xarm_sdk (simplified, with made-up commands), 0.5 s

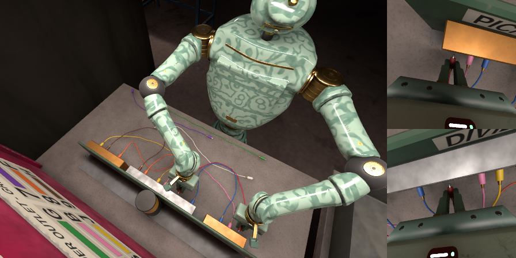R 553 -45 59, 26 1 -97, 0 -100 -1, 11. L 552 236 57, 24 0 -97, -1 -100 0, 12. Base. Camera 690 65 842, -47 -24 -85, -50 86 4
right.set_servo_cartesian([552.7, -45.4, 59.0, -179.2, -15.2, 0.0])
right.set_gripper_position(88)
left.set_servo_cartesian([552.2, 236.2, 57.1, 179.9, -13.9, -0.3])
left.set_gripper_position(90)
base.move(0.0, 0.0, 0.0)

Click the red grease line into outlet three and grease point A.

right.set_servo_cartesian([566.9, -45.2, 58.8, -179.2, -15.2, 0.0])
right.set_gripper_position(0)
left.set_servo_cartesian([565.4, 236.8, 57.2, 179.9, -13.9, -0.3])
left.set_gripper_position(1)
base.move(0.0, 0.1, 0.0)
